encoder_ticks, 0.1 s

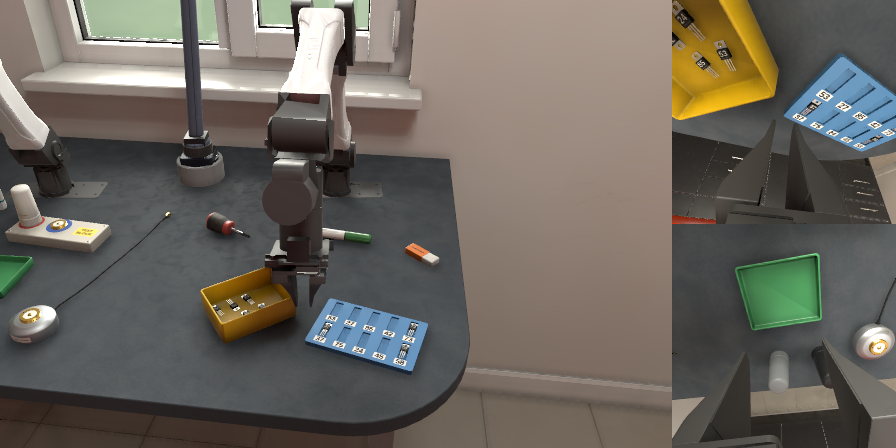R joints 0 26 72 83 89 3, 398 -295 941, -3 2 -100, 5 100 2, 75. L joints 7 26 87 48 92 6, 482 250 878, 33 -1 -94, 2 100 0, 18. Camera 1076 289 1394, -84 1 -55, 1 100 0
2047,2349,2870,2992,3058,2078,75,2127,2343,3036,2592,3094,2112,18

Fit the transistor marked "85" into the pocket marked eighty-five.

2047,2349,2870,2992,3058,2078,75,2182,2341,3016,2634,3168,2329,18
